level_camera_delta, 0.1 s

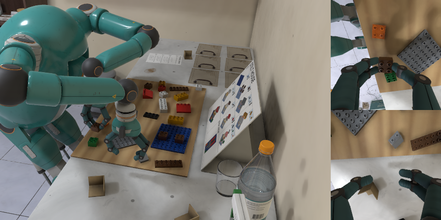R -96 658 782, -1 100 0, 98 1 -21, 52, tips 0 -35 133, 12 34 134, -12 34 134. L -231 682 983, 0 100 0, 91 0 -42, 25, tips 0 20 144, 12 -22 146, -12 -22 146. Base. Camera 739, 2 52 85, 100 -4 0

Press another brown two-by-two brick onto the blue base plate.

R500500500t500500500i500500500m500500500 L556492506500496500485t500473487i500523491m500523491 B500500500
